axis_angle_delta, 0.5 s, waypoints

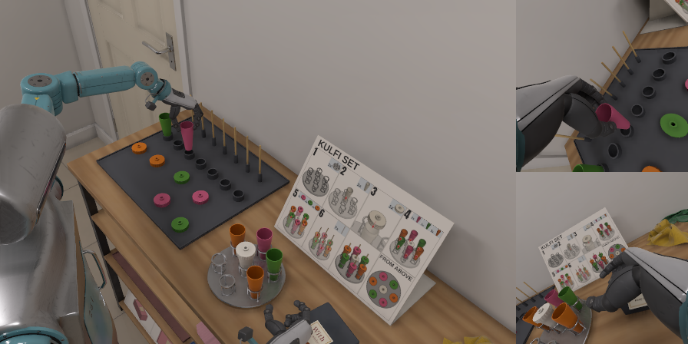R 517 -87 143, 10 93 -34, 99 -11 0, 29, tips 15 16 124, 15 77 125, 6 43 74. L 445 618 146, 0 0 -100, -100 -3 0, 34, tips 15 -21 124, 21 -71 126, 3 -71 126. Base. Camera 275 -646 1083, 23 71 -67, 95 -30 1

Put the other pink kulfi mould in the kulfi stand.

right position: 0.0 0.0 0.0; gripper: 2.9; thumb: 0.1 0.1 0.0; index: 0.0 0.0 0.0; middle: 0.0 0.0 0.0
left position: -0.6 -18.8 1.1; rotation: 0.00 0.01 -1.00 23.7; gripper: 2.0; thumb: 0.1 -1.4 -0.3; index: -0.1 1.0 -0.2; middle: 0.0 0.5 -0.1
